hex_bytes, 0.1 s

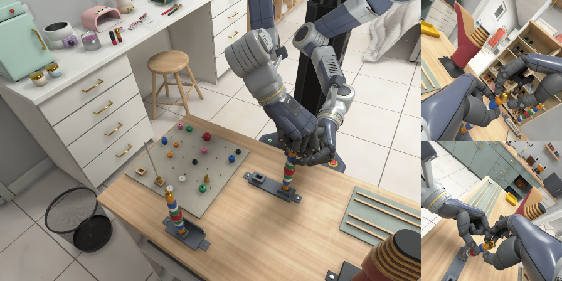R 146 459 419, -1 100 0, 82 0 -57, 23, tips 15 28 124, 24 65 126, 7 66 125, -10 40 66, -21 39 60. L 151 497 421, -93 18 -32, -33 0 95, 5, tips 16 -34 124, 16 -63 125, 7 -45 63, -10 -43 56, -22 -41 51. Base. Camera 652, -7 71 70, 100 9 0

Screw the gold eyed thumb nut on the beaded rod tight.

8038047FA7F480C69BDDA80081F8008007E68008007E6800800800800800800800800800800800800800FFF800800800800800800800800800800800800800800800800800800
